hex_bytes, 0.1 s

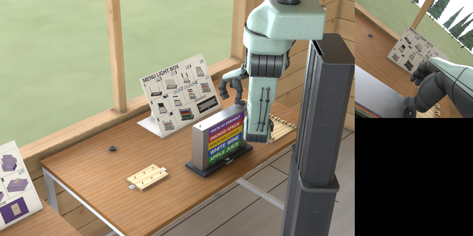R 234 1101 1983, 1 100 -1, -68 1 73, 47, tips 21 23 149, 31 89 150, 8 89 150, -13 48 80. Base. Camera 1344, 0 52 85, 100 1 0

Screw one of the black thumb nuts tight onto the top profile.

7A08078008008008009A4800800800800800800800800800800800800800800800
